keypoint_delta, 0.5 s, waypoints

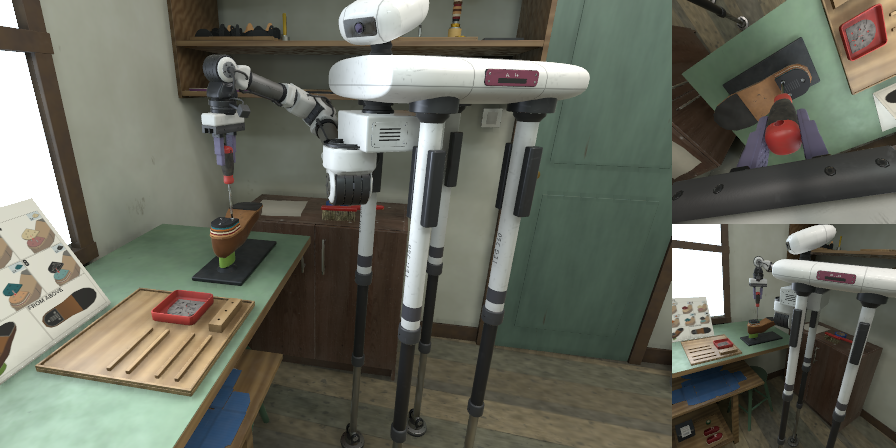R -291 190 1001, -3 100 2, -44 1 -90, 31. Base. Camera 521, 1 35 94, 100 -2 0

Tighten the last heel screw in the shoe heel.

R496503501529501451489500554 B500500500
